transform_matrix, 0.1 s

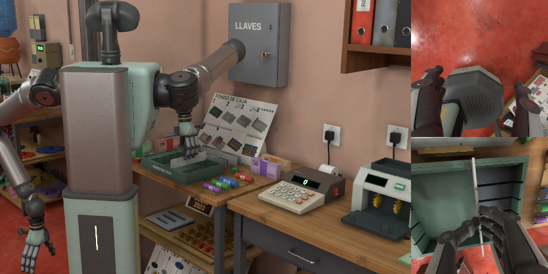R 448 -181 882, -10 -10 -99, -65 -75 14, 0, tips 0 -7 144, 23 7 146, 0 7 146, -23 7 146. L 134 371 508, 0 0 -100, 97 -25 0, 126, tips 0 76 145, 23 -74 147, 0 -74 147, -23 -74 147. Base. Camera -1549 -560 1518, 95 14 -26, 15 -99 0
right matrix: 0.756 -0.646 -0.105 0.448 -0.655 -0.750 -0.097 -0.181 -0.016 0.142 -0.990 0.882; gripper: 0.000; thumb: 0.000 -0.007 0.144; index: 0.023 0.007 0.146; middle: 0.000 0.007 0.146; ring: -0.023 0.007 0.146
left matrix: 0.253 0.968 0.000 0.134 0.968 -0.253 0.003 0.371 0.003 0.000 -1.000 0.508; gripper: 0.126; thumb: 0.000 0.076 0.145; index: 0.023 -0.074 0.147; middle: 0.000 -0.074 0.147; ring: -0.023 -0.074 0.147
base: 0.000 0.000 0.000

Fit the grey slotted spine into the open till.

right matrix: 0.755 -0.647 -0.105 0.448 -0.655 -0.749 -0.097 -0.182 -0.016 0.142 -0.990 0.877; thumb: 0.000 0.016 0.131; index: 0.023 -0.006 0.140; middle: 0.000 -0.007 0.139; ring: -0.023 -0.010 0.137
left matrix: 0.253 0.968 0.000 0.134 0.968 -0.253 0.003 0.371 0.003 -0.001 -1.000 0.508
